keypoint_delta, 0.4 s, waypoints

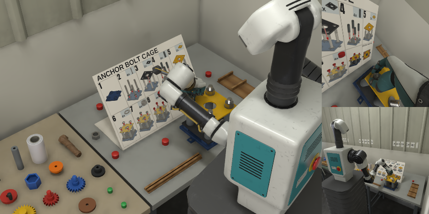R 80 1090 1281, -2 100 2, 47 -1 88, 17, tips 20 34 123, 23 62 124, 8 69 127, -10 42 56, -22 42 51. Base. Camera 1237, -1 66 75, 100 2 0

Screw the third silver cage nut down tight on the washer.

R505500496499501489508501506t499494500i501505500m500506500r499500500l501499500 B499500499
